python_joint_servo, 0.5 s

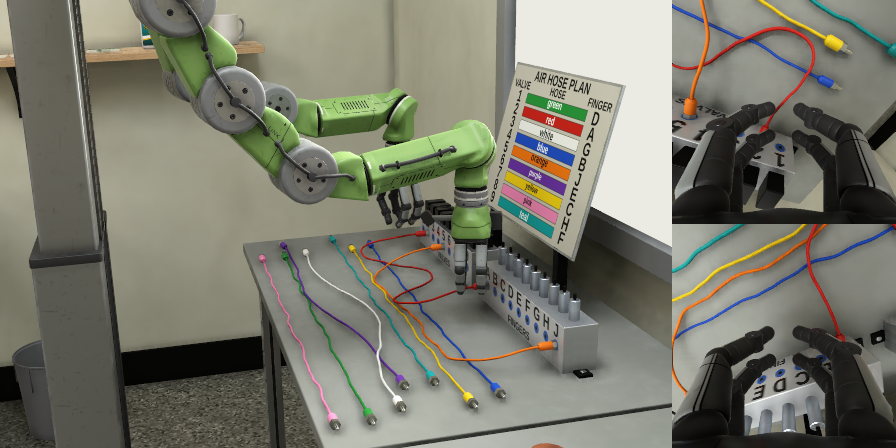R joints -7 25 6 68 139 120 80, 576 -132 877, 1 0 -100, 40 92 1, 19, tips 19 -18 147, 18 18 147, -18 18 147, -18 -18 147. L joints 14 16 37 37 145 109 64, 578 319 876, 1 0 -100, -38 92 0, 19, tips 18 18 147, 18 -18 147, -18 -18 147, -18 18 147. Torso joints 815. Base. Camera 26 -1530 1429, 20 94 -28, 97 -22 -4
right.servo_j([-0.129, 0.431, 0.099, 1.186, 2.425, 2.103, 1.392])
right.gripper.move(0.019)
right.move_thumb(0.019, -0.018, 0.147)
right.move_index(0.018, 0.018, 0.147)
right.move_middle(-0.018, 0.018, 0.147)
right.move_ring(-0.018, -0.018, 0.147)
left.servo_j([0.240, 0.283, 0.638, 0.647, 2.534, 1.894, 1.116])
left.gripper.move(0.019)
left.move_thumb(0.018, 0.018, 0.147)
left.move_index(0.018, -0.018, 0.147)
left.move_middle(-0.018, -0.018, 0.147)
left.move_ring(-0.018, 0.018, 0.147)
torso.move(0.815)
base.move(0.000, 0.000, 0.000)

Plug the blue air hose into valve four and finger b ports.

right.servo_j([0.109, 0.325, 0.138, 1.298, 2.362, 2.198, 1.594])
right.move_index(0.018, 0.018, 0.146)
right.move_ring(-0.018, -0.018, 0.146)
left.servo_j([0.300, 0.193, 0.661, 0.759, 2.498, 1.970, 1.510])
left.move_thumb(0.018, 0.018, 0.146)
left.move_index(0.018, -0.017, 0.147)
left.move_ring(-0.018, 0.018, 0.146)
